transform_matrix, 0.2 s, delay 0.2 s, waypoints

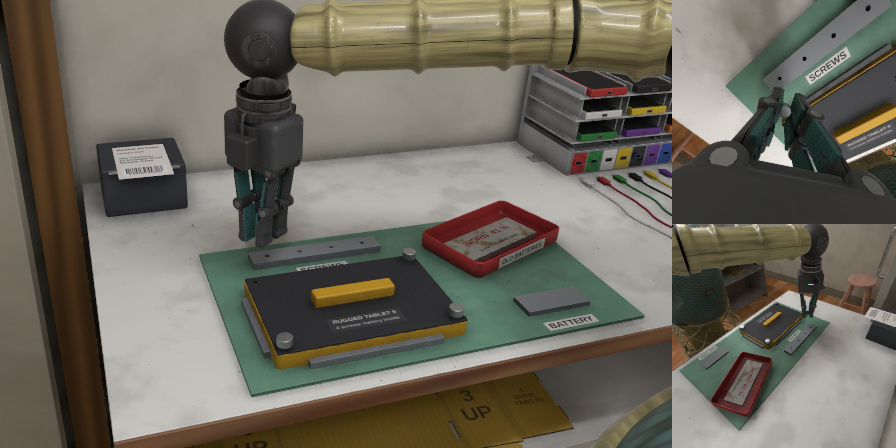R 748 88 79, 1 0 -100, -81 -59 -1, 13. Camera -31 285 513, 82 -31 -47, -33 -94 5
matrix: 0.593 -0.806 0.005 0.748 -0.806 -0.593 0.004 0.088 0.000 -0.006 -1.000 0.079; gripper: 0.013

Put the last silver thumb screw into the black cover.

matrix: 0.776 -0.631 0.000 0.705 -0.631 -0.776 0.004 0.105 -0.002 -0.003 -1.000 0.077; gripper: 0.007
